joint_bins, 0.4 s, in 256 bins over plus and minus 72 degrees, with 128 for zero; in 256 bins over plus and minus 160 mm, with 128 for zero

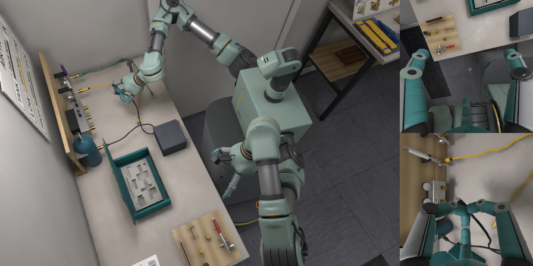R joints 117 49 -116 122 -148 95 71, 554 -287 145, 60 -23 -76, -71 28 -65, 2, tips 0 -7 129, 9 3 133, -9 3 133. L joints 130 51 -65 132 -95 141 -23, 246 228 332, 17 1 -99, 44 -90 7, 142, tips 0 82 147, 71 -41 147, -71 -41 147. Torso joints 238. Base. Camera 474 484 1166, -17 -44 -88, -96 26 6

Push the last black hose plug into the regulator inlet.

122 135 133 123 133 100 107 0 128 128 128 128 128 128 128 128 128 128 128 128 128 128 128 128 255 128 128 128 128 128 128 128 128 128 128 128 128 128
